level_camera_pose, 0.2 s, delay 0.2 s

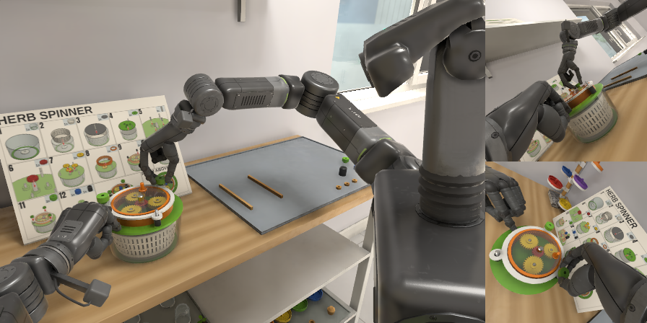R -185 337 661, 0 100 0, -100 0 6, 14, tips 15 32 124, 24 62 125, 5 61 125, -10 41 58, -21 40 53. L -239 371 505, 12 64 76, -10 77 -63, 0, tips 21 -44 80, 17 -51 125, 6 -44 74, -10 -40 66, -22 -39 60. Base. Camera 467, 1 40 92, 100 -2 0
R454584415500600500400500506014t500500500i500500500m500500500r500500500l500500500 L440593376512564576490577437000t500500500i500500500m500500500r500500500l500500500 B500500500

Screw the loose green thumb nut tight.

R453584415500600500442500582000t504528488i497485495m500486493r499501498l500501498 L440594376512564576490576436000i500500499r500499500
